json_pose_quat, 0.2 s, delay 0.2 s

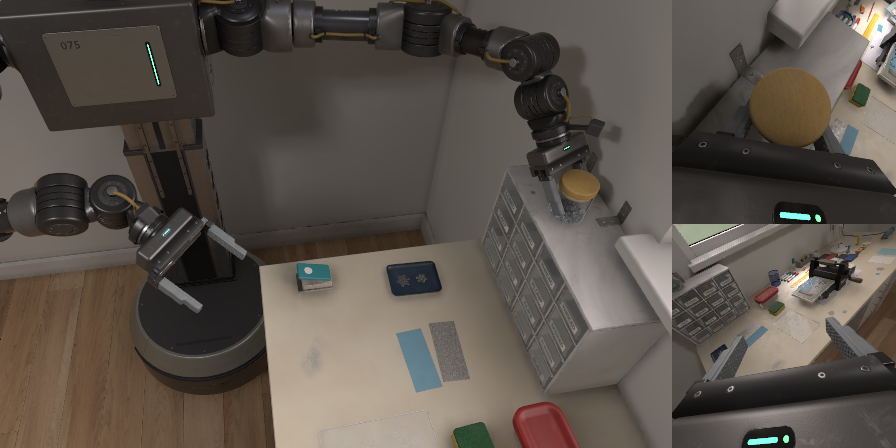R 596 177 341, 58 73 -37, 78 -62 0, 110. L 498 851 308, 62 27 -74, 40 -91 0, 69. Camera 1135 279 1084, -64 11 -76, 16 99 1
{"right": {"position": [0.596, 0.177, 0.341], "rotation": [0.243, -0.745, -0.362, -0.505], "gripper": 0.110}, "left": {"position": [0.498, 0.851, 0.308], "rotation": [0.075, -0.912, -0.193, -0.354], "gripper": 0.069}}

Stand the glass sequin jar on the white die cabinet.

{"left": {"position": [0.498, 0.852, 0.306], "rotation": [0.077, -0.912, -0.197, -0.352], "gripper": 0.095}}
